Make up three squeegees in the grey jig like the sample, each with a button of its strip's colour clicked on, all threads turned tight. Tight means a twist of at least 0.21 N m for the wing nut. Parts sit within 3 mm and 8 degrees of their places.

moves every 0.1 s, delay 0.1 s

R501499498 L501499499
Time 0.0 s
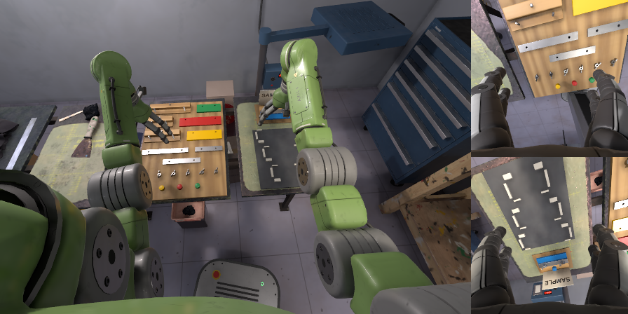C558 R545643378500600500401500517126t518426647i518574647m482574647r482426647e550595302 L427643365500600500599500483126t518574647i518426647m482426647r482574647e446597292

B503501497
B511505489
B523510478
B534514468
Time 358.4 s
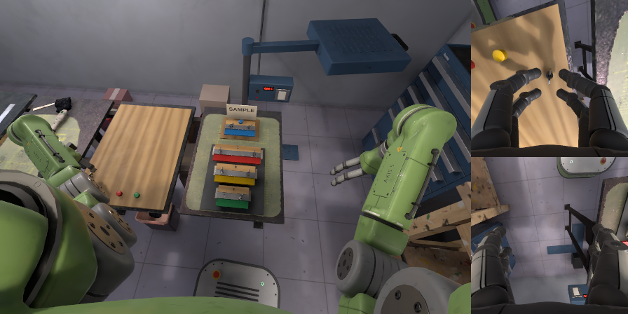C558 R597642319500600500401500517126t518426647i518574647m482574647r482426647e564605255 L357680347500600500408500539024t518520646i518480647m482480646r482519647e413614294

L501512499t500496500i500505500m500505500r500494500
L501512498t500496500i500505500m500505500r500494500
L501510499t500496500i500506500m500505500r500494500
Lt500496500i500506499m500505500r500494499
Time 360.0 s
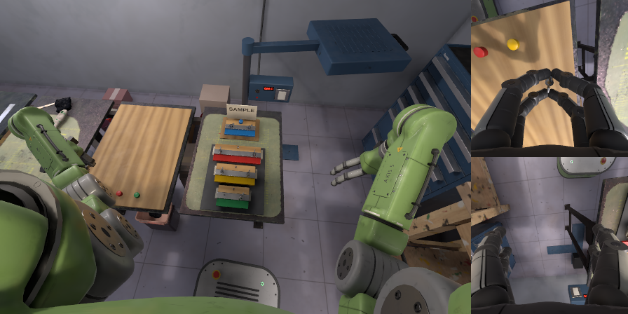C558 R597642319500600500401500517126t518426647i518574647m482574647r482426647e564605255 L363672349499600500404499527000t519509646i518495646m482493646r482504646e418614294

L556495510500461499500
L558496508500463499500
L559497506499466499500
L559498502499468499500
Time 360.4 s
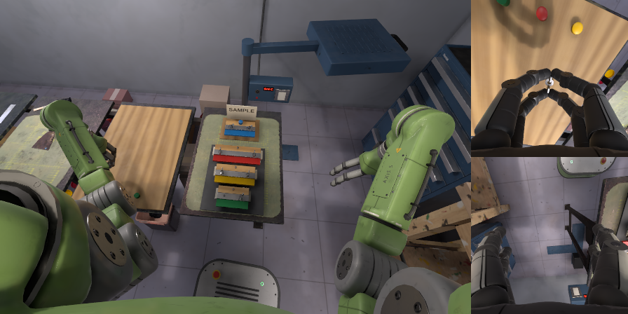C558 R597643319500600500401500517126t518426647i518574647m482574647r482426647e563606255 L385670353499600501403499474000t519509646i518495646m482493646r482504646e430619291

L558498500500470499500
L558499497500471499500
L558500494500472499500
L558501491500473499500
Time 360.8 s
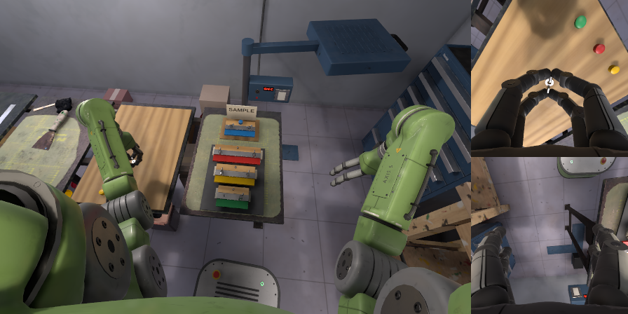C558 R597643319500600500401500517126t518426647i518574647m482574647r482426647e563605255 L409669354499600500423499436000t519509646i518495646m482493646r482504646e442619285

L557501488500474499500
L556501486500476499500
L555502483500477499500
L555503480500478499500
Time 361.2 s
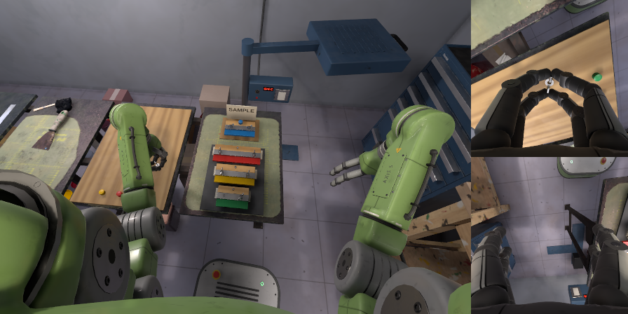C558 R597643319500600500401500517126t518426647i518574647m482574647r482426647e563605255 L432669350499600500452500412000t519509646i518495646m482493646r482504646e451619276

L554505477500479499500e512501474
L552505475500478499500e509503474
L551506473500475498500e506502475
L551507472500473498500
